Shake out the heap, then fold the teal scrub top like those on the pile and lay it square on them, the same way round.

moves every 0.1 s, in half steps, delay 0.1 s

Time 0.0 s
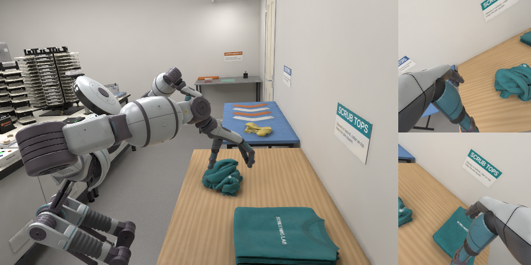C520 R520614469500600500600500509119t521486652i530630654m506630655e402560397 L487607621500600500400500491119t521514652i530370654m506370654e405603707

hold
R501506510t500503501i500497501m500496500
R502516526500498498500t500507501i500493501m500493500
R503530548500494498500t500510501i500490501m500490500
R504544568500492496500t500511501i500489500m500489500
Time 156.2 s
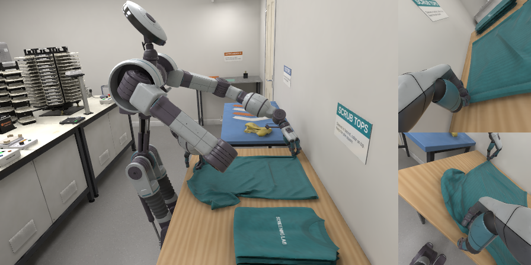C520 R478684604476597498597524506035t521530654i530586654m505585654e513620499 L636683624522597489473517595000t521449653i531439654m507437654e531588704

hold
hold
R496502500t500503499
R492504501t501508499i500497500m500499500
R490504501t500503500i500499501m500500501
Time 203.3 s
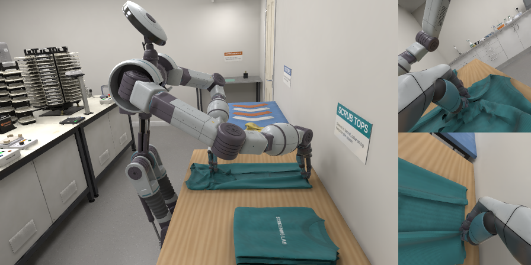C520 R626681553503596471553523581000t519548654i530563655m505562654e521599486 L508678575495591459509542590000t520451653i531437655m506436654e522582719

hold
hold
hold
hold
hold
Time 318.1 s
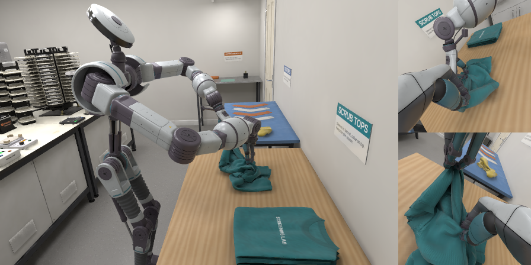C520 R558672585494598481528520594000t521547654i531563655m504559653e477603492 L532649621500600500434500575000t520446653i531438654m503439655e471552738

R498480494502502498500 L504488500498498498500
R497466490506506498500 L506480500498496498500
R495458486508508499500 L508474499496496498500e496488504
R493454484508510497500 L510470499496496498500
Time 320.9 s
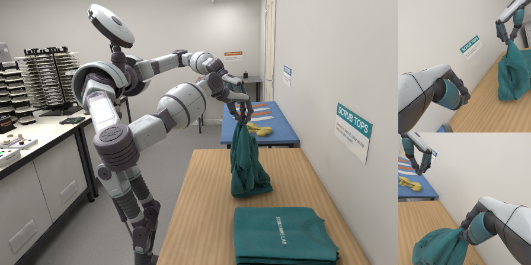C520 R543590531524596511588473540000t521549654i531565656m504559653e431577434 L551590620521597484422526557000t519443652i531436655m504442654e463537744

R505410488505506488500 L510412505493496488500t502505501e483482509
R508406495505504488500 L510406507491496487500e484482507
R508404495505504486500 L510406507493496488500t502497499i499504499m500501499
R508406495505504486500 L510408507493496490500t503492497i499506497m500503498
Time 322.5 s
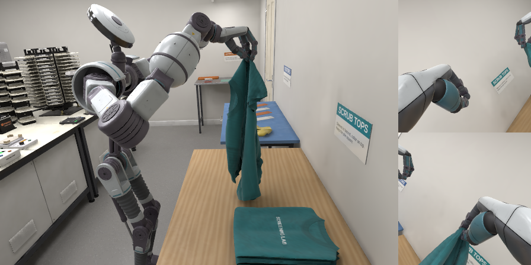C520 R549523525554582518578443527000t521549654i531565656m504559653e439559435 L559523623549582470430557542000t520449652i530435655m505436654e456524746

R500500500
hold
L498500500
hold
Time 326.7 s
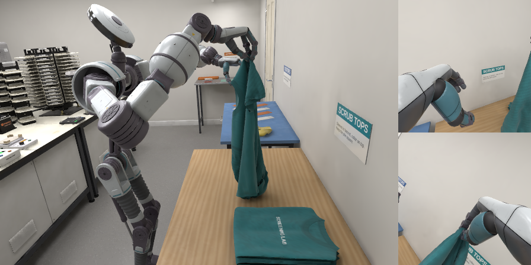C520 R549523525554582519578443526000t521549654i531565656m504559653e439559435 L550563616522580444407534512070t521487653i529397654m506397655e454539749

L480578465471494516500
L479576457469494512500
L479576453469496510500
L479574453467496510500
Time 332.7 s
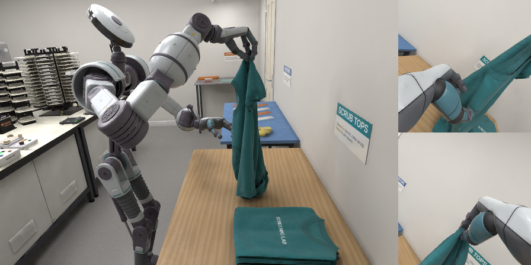C520 R549523526554582519578443526000t521549654i531565656m504559653e439559435 L525617549540531414409501459050t521477653i530407655m506406655e465633693

L517514461e514508463
L519514457e515508459
L519516457e511510457
L519514459e511508459
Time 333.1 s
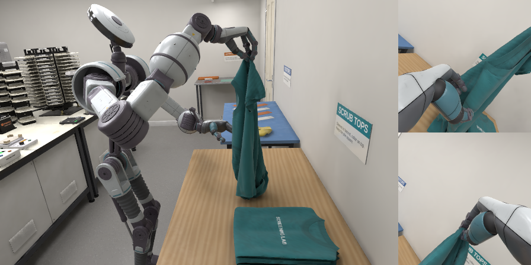C520 R549523525554582519578443526000t521549654i531565656m504559653e439560435 L529620542540531413409501459050t521477653i530407655m506406655e468635686

L517514459e511508459
L514510467e508506466
L512508475e506504474
L507504488e503502486
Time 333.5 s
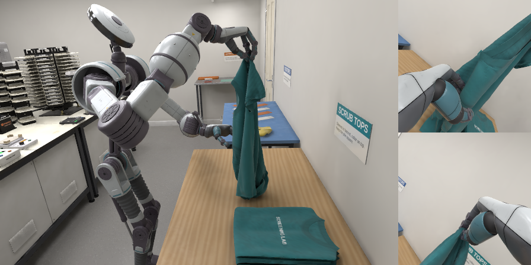C520 R549523526554582519578443526000t521549654i531565656m504559653e439559435 L532622534540531413409501459050t521477653i530407655m506406655e470637678

L500502496e500500494
hold
hold
L500500500
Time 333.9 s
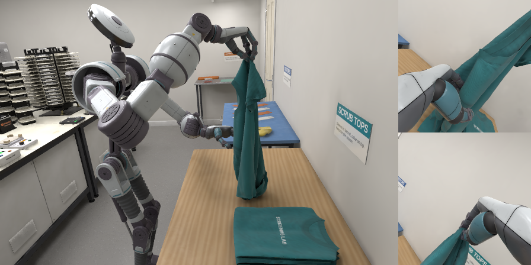C520 R549523526554582519578443526000t521549654i531565656m504559653e439559435 L533623532540531414409502459050t521477653i530407655m506406655e470637677

hold
hold
hold
hold
hold
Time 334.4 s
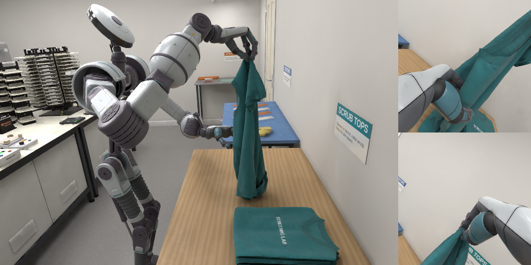C520 R549523525554582519578443526000t521549654i531565656m504559653e439559435 L533623532540531414409501459050t521477653i530407655m506406655e470637677

hold
hold
Lt500497500i500503500m500503500
Lt500495500i500506500m500505500
Lt500495500m500505500
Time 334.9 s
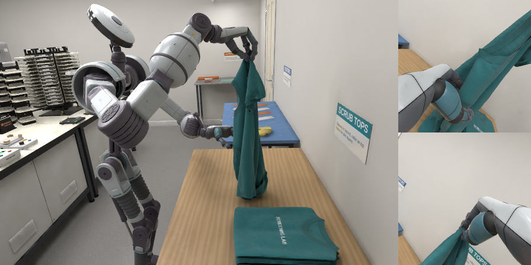C520 R549523525554582519578443526000t521549654i531565656m504559653e439559435 L533623532540531414409501459048t521476653i530409655m506408655e470637677

Lt500495500i500506500m500505500
Lt500496500i500506500m500505500
Lt500496500i500506500m500505500
Lt500496500i500506500m500505500
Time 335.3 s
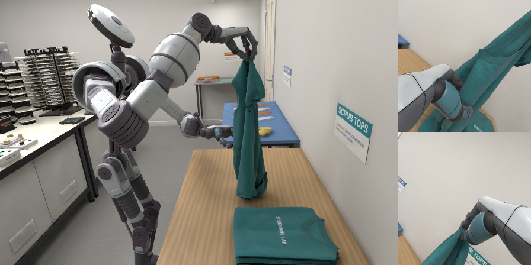C520 R549523526554582519578443526000t521549654i531565656m504559653e439559435 L533623532540531414409501459035t522471653i529416655m506414655e470637677

Lt500496500i500506500m500505500
Lt500496500i500506500m500505500
Lt500495500i500506500m500505500
Lt500495500i500506500m500505500
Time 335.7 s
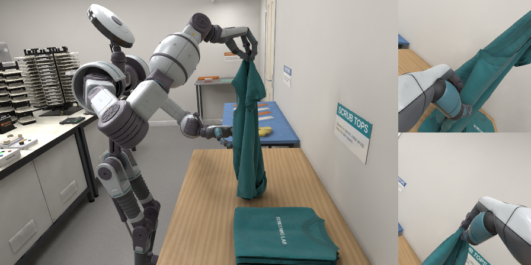C520 R549523526554582519578443526000t521549654i531565656m504559653e439559435 L533623532540531414409501459024t522466653i529423655m506420655e470637677

Lt500495500i500506500m500505500
Lt500495500i500506500m500505500
Lt499495500i500507500m500505500
Lt499495500i500507500m500505500
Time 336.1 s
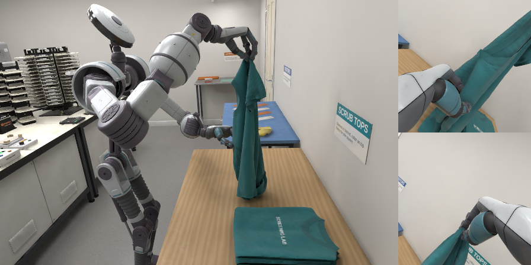C520 R549523526554582519578443526000t521549654i531565656m504559653e439559435 L533623532540531414409501459012t522460653i529430655m506426655e470637677

Lt500495500i500507499m500505500
Lt500495500i500506499m500505500
Lt500495500m500505500
Lt500494500m500505500
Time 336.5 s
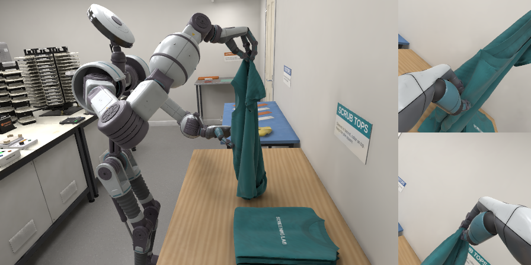C520 R549523526554582519578443526000t521549654i531565656m504559653e439559435 L533623532540531414409501459001t521456654i530436655m506432655e470637677

Lt500493499m500506500
Lt500492499m500505500
Lt501487496i500510496m500503498
Lt503473490i499519492m500507495
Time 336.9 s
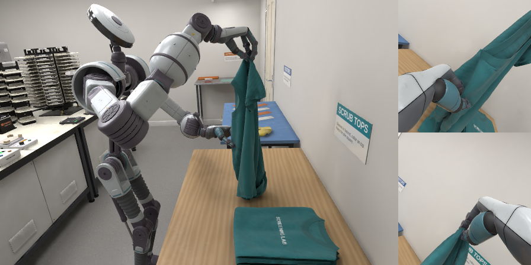C520 R549523526554582519578443526000t521549654i531565656m504559653e439559435 L533623532540531414409501459000t521454654i530435656m506438655e470637677

Lt505461482i498528487m501511493
Lt505461482
Li498528487
Lt505462482
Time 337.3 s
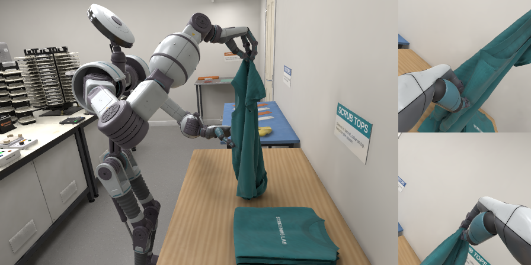C520 R549523526554582519578443526000t521549654i531565656m504559653e439559435 L533623532540531414409501459000t521452654i531436655m507439654e470637677

hold
Lm500511494
L498500500
hold
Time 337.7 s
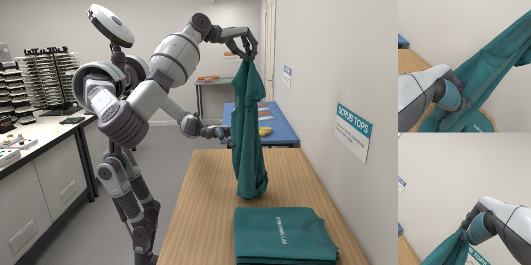C520 R549523526554582519578443526000t521549654i531565656m504559653e439559435 L533623532540531414409501459000t521451654i530436655m505439654e470637677

hold
hold
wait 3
L498500500
hold
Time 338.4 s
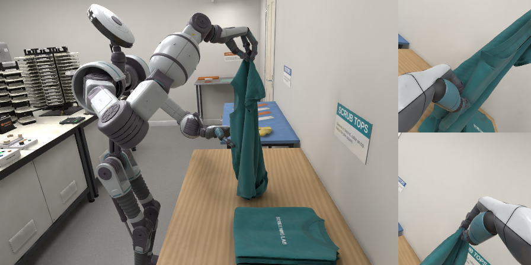C520 R549523526554582519578443526000t521549654i531565656m504559653e439559435 L533623532540531414409501459000t520451653i530437655m504439653e470637677

hold
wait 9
L503494514502502500500
L508488533506502500500
L516480557510504501500e518460561
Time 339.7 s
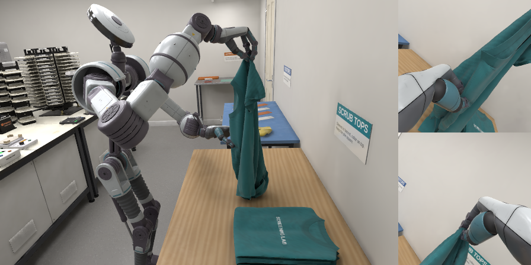C520 R549523525554582519578443526000t521549654i531565656m504559653e439559435 L532623533539531414409502459000t520451653i530437655m504439654e470637677

L519476571512506501500e521444578
L523472580514508501500e520434587
L523472580514510503500e514434587
L521472578516510503500e510432587
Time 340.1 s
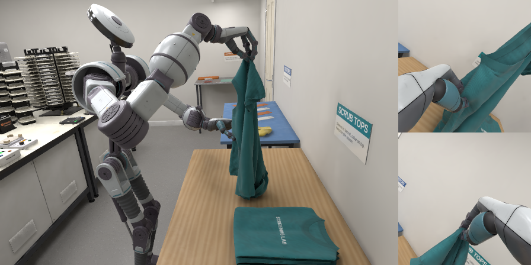C520 R549523526554582519577442526000t521549654i531565656m504559653e439559435 L536618546537538415408504462000t519451653i530437655m504439654e473627691

L521470578516508501500e507428583
L521462576518508497500e507422577
L519458571518508497500e507418573
L518454569520508495500e506418567
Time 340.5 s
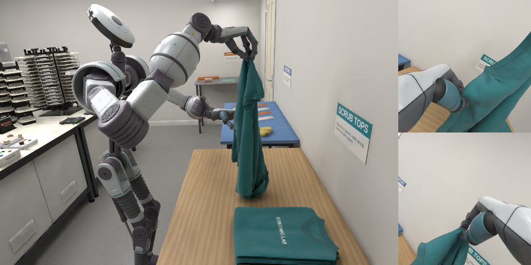C520 R549523525554582519577442526000t521549654i531565656m504559653e439559435 L540613562532547418406508468000t519450653i530437655m504439654e475613708

L518450567522508495500e502416564
L520452569522508495500e496418562
L518452569522508495500e492418560
L518452569522508495500e486420557
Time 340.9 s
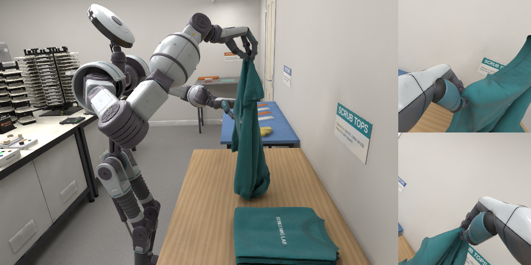C520 R549523526554582519577443526000t521549654i531565656m504559653e439559435 L544603576529558424404515475000t519450653i530437655m504439654e475597721

L518450567520508495500e485422553
L520450567520506495500e481426549
L518452565522506493500e479432545
L516436555523508491500e482434537
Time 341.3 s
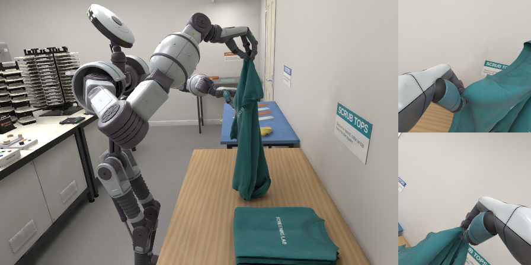C520 R549523526554582519578443526000t521549654i531565656m504559653e439560435 L547595591527567431404521482000t519450653i530437655m504439654e471581732

L515430547521508489500e486438529
L513428543521508487500
L515428543521508487500
L515426543521508487500
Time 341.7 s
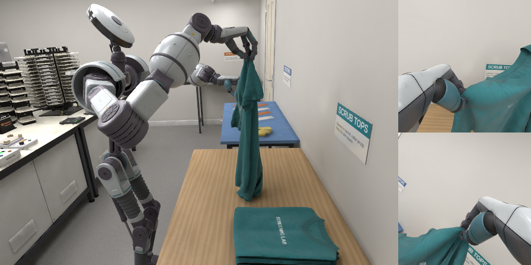C520 R549523526554582519578443526000t521549654i531565656m504559653e439560435 L550581601529575440405530491000t519450653i530437655m504439654e468569738

L513426541521508487500
L513428543521508487500
L513426541521508487500e485452517
L514424539521508487500e487454513
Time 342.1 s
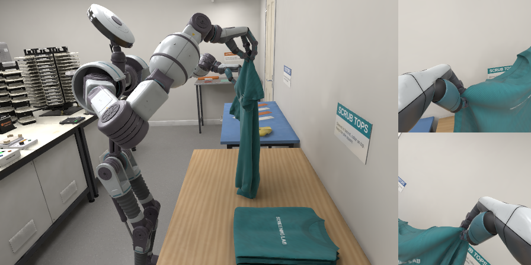C520 R549523526554582519578443526000t521549654i531565656m504559653e439559435 L553567610533580450408539501000t519450653i530437655m504439654e465560742

L512422533519508485500e491458509
L510422525517510485500
L511420517517510485500
L511412513515510483500
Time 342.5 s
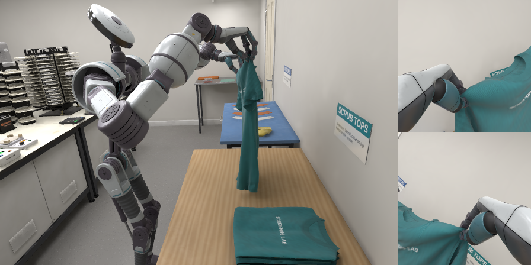C520 R549523526554582519578443526000t521549654i531565656m504559653e439560435 L556552618538583459412546512000t519450653i530437655m504439654e463552744

L509414511515510485500
L509418513513512485500e502468496
L509418513513512485500e502466496
L507432512511508487500
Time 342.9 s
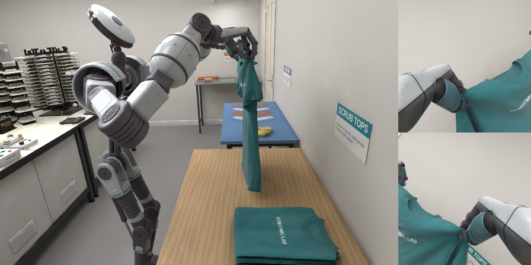C520 R549523525554582519578443526000t521549654i531565656m504559653e439560435 L558534620544583465419553524000t519450653i530438655m504439654e465546743

L506450506509506491500
L504474502504504494500
L502490500
hold
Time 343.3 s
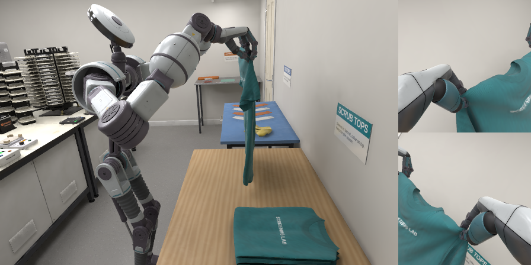C520 R549523526554582519578443526000t521549654i531565656m504559653e439560435 L559523622548582468424557532000t519450653i530438655m504439654e465541742

hold
hold
hold
hold
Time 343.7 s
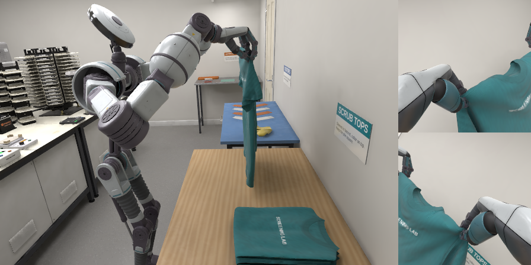C520 R549523526554582519578443526000t521549654i531565656m504559653e439560435 L559523622548582468424557532000t519450653i530438655m504439654e465542742

hold
hold
hold
hold
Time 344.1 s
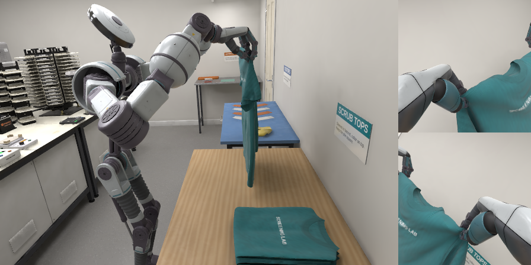C520 R549523526554582519578443526000t521549654i531565656m504559653e439560435 L560523622548582468424557532000t519450653i530438655m504439654e465542742

hold
hold
hold
hold
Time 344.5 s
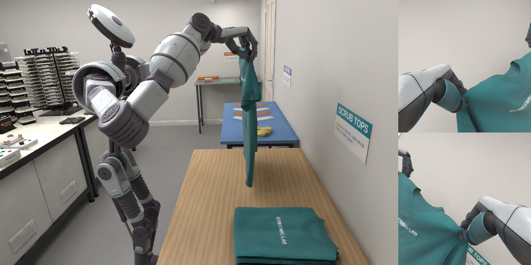C520 R549523526554582519578443526000t521549654i531565656m504559653e439560435 L559523622548582468424557532000t519450653i530438655m504439654e465542742

hold
hold
hold
hold
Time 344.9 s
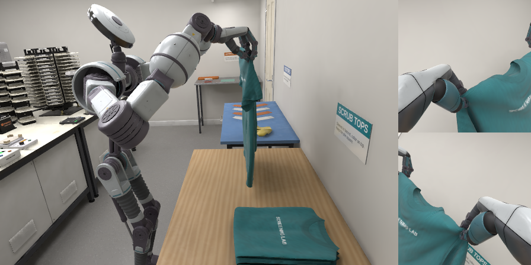C520 R549523526554582519578443526000t521549654i531565656m504559653e439560435 L559523622548582468424557532000t519450653i530438655m504439654e465542742

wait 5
R510500499 L510500501500500498500
R524500496500502498500 L524500500
R540502495500502496500 L542502499502500496500
R553502493500502494500 L554502497502502494500
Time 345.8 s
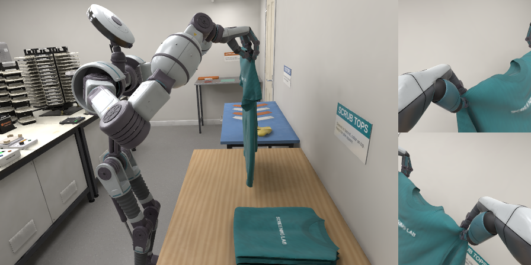C520 R552523525555581519577442526000t521549654i531565656m504559653e440560436 L562523622549581468425558532000t519450653i530438655m504439654e466542742

R559502492502502494500 L558502496501502492500
R559502490502502494500 L556500496501502492500
R555500492500502494500e523504516 L554500495501500492500e519500481
R555498492500504494500e523502516 L554500495500500494500
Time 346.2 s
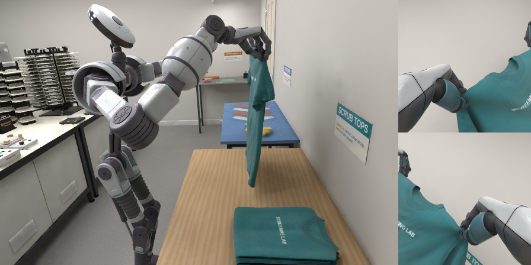C520 R564523524558579519576439524000t521549654i531565656m504559653e445562439 L574523621552579468428561533000t518450653i530438655m504439654e471543738

R553498491502504494500 L556498498500502494500
R557506492502502494500 L556504498500502494500
R559504492502502494500 L558504498501500492500
R559500492500502494500 L558500496501500492500
